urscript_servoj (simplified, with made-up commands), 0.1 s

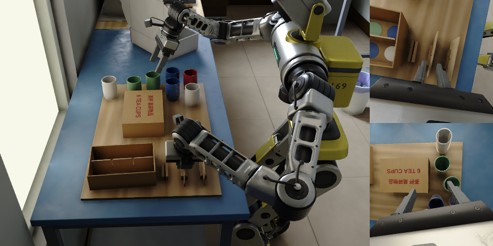R joints 59 37 -41 108 -122 102 29, 508 -177 172, 40 14 -91, 34 -94 1, 77. L joints 31 69 -32 117 -88 81 -47, 374 251 77, 5 -42 -90, -99 -11 0, 24. Torso joints 369. Base. Camera 335 1071 860, 4 -79 -61, -100 -6 1
right: servoj([1.0231, 0.6530, -0.7087, 1.8833, -2.1349, 1.7778, 0.4998])
right: rq_move(77)
left: servoj([0.5376, 1.2010, -0.5667, 2.0441, -1.5345, 1.4100, -0.8151])
left: rq_move(198)
set_torso([0.369])
set_base([0.000, 0.000, 0.0000])

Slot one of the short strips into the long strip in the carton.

left: servoj([0.5008, 1.1931, -0.5851, 2.0283, -1.5671, 1.3691, -0.8392])
set_base([0.000, 0.000, -0.0004])
